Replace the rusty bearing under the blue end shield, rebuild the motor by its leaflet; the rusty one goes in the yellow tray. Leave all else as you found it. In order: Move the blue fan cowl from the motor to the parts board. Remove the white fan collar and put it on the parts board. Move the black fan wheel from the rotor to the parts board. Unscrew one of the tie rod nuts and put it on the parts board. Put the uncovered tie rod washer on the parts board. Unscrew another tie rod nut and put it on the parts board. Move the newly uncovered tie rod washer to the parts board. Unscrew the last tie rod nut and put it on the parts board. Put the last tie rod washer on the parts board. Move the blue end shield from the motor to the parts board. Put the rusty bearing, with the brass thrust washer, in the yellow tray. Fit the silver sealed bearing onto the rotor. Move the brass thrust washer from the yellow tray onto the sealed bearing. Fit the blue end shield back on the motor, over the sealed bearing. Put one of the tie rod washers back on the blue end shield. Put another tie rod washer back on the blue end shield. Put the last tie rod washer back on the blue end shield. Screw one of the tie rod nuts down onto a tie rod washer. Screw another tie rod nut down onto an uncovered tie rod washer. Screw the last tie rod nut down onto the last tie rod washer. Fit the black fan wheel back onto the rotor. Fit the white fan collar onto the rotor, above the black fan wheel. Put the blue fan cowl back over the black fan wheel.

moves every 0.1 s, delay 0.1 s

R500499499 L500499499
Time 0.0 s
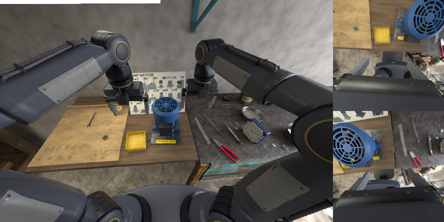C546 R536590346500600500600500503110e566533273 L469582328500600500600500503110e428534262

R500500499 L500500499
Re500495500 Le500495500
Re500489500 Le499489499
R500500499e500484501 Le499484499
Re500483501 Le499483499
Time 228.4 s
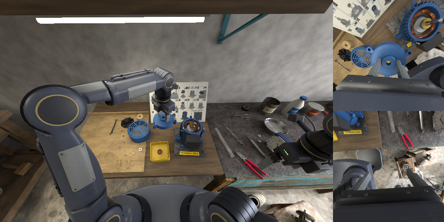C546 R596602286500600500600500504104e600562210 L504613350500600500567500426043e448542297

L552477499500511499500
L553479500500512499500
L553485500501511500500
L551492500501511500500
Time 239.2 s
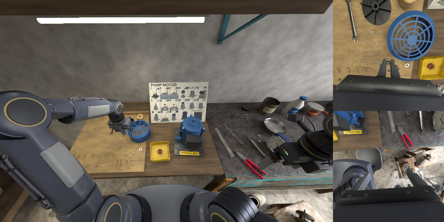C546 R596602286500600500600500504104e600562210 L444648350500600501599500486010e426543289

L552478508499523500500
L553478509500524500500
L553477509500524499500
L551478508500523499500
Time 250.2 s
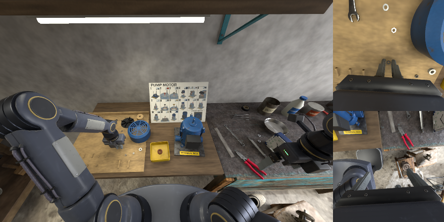C546 R596602286500600500600500504104e600562210 L428674337500600500600500504011e420549296

L500501499500500500497
hold
L500501499500500500497
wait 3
L500491499500500500495
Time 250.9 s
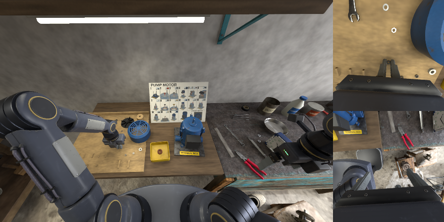C546 R596602286500600500600500504104e600562210 L428674337500600500600500504010e420549297

L503481499
L516473500500498500500
L531471501500496500500
L543470503500494500500
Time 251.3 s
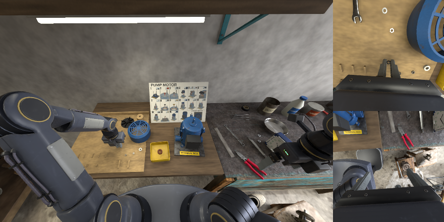C546 R596602286500600500600500504104e601562210 L432666337500600500600500505010e424544291

L546471502500494500500
L548471502500494500500
L547472502500494499500
L548472503500493499500e512495497
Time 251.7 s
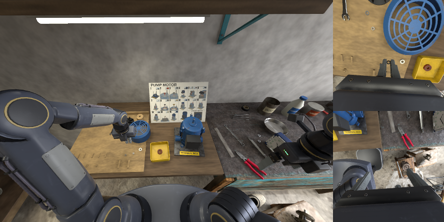C546 R596602286500600500600500504104e600562210 L451654339499600500599501514010e431540287

L547472503500493500500
L546472502499494500500
L547472502500494499500
L547472502500494499500
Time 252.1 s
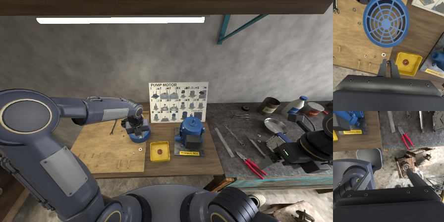C546 R596603286500600500600500504104e600562210 L471643340500600500597501523010e437538287

L546473502500494500500
L547472503500494500500
L547472503500493500500
L547472502500493499500
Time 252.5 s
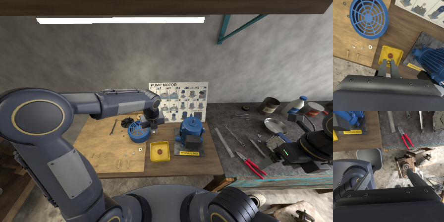C546 R596603286500600500600500504104e600562210 L490631341500600500595500532010e446538289

L546473502500494499500
L548478502500494500500
L549484503500494500500
L547492502500494500500
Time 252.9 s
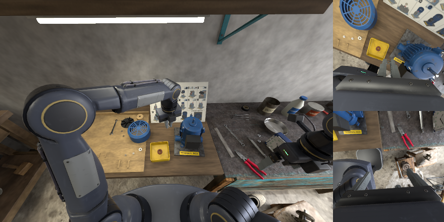C546 R596603286500600500600500504104e600562210 L510621343499600500591501541010e458540292

L540500502500495499500
L525508501
L510512501501499499500
L501508500
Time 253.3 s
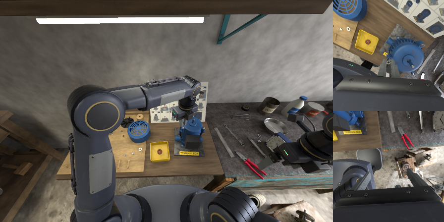C546 R596603286500600500600500504104e600562210 L525622344500600499589500546010e466543296

L499503499
L499500499500500500500
hold
hold
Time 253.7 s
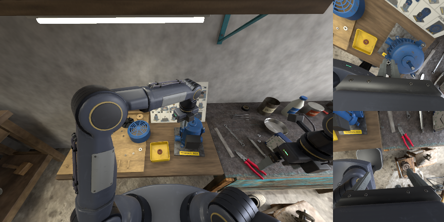C546 R596603286500600500600500504104e600562210 L525624344500600500589500546010e467543296

L498501499
L498504499
L498505499
L499504499
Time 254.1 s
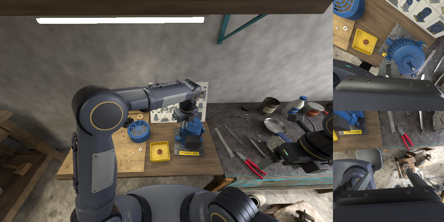C546 R596603286500600500600500504104e600562210 L525625344500600500589500546010e467543296

hold
L499500499
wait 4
L498499499
hold
